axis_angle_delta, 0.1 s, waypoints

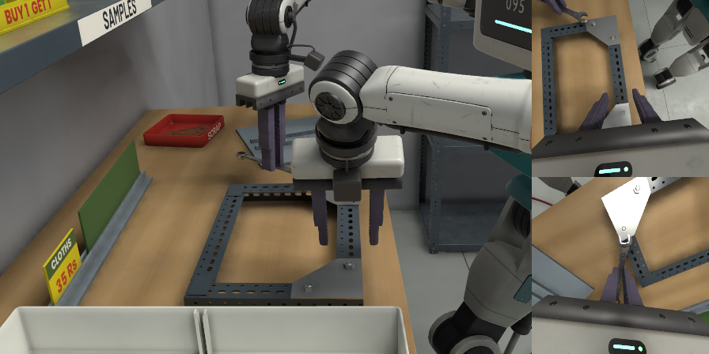R 508 -147 64, 4 -3 -100, 78 62 2, 13. L 461 148 66, -12 -38 -91, -95 30 0, 56. Base. Camera 677 832 478, -14 -90 -41, -98 19 -7

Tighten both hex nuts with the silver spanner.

right position: 0.0 0.0 0.1; rotation: 0.43 0.66 -0.62 0.1; gripper: 0.0
left position: 0.0 -0.1 0.0; rotation: -0.32 -0.41 -0.86 0.9
base: 0.0 0.0 0.0
